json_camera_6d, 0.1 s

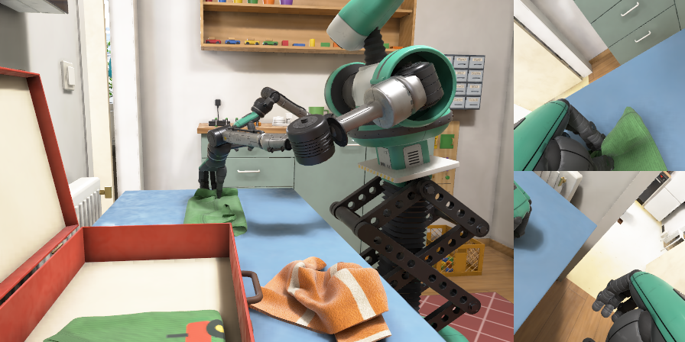R -51 -88 1494, 0 99 17, -99 2 -13, 34, tips 15 22 124, 21 71 125, 4 71 125, -13 71 122, -28 74 109. L -127 73 1281, -1 99 16, 34 16 -93, 2, tips 16 -35 125, 22 -52 126, 8 -51 126, -13 -49 122, -28 -49 109. Base. Camera 304, 1 -99 -17
{"right": {"position": [-0.051, -0.088, 1.494], "rotation": [0.132, 0.165, -0.977, -0.991, 0.019, -0.131], "gripper": 0.034, "thumb": [0.015, 0.022, 0.124], "index": [0.021, 0.071, 0.125], "middle": [0.004, 0.071, 0.125], "ring": [-0.013, 0.071, 0.122], "little": [-0.028, 0.074, 0.109]}, "left": {"position": [-0.127, 0.073, 1.281], "rotation": [0.941, -0.043, 0.336, 0.339, 0.159, -0.927], "gripper": 0.002, "thumb": [0.016, -0.035, 0.125], "index": [0.022, -0.052, 0.126], "middle": [0.008, -0.051, 0.126], "ring": [-0.013, -0.049, 0.122], "little": [-0.028, -0.049, 0.109]}, "base": [0.000, 0.000, 0.000]}

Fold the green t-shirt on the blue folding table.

{"right": {"position": [-0.052, -0.088, 1.495], "rotation": [0.132, 0.165, -0.977, -0.991, 0.020, -0.131], "gripper": 0.034, "thumb": [0.015, 0.022, 0.124], "index": [0.021, 0.071, 0.125], "middle": [0.004, 0.072, 0.125], "ring": [-0.013, 0.072, 0.122], "little": [-0.028, 0.074, 0.109]}, "left": {"position": [-0.127, 0.072, 1.280], "rotation": [0.941, -0.046, 0.336, 0.340, 0.156, -0.928], "gripper": 0.000, "thumb": [0.021, -0.078, 0.101], "index": [0.019, -0.027, 0.113], "middle": [0.005, -0.038, 0.119], "ring": [-0.013, -0.047, 0.121], "little": [-0.028, -0.049, 0.109]}, "base": [0.000, 0.000, 0.000]}
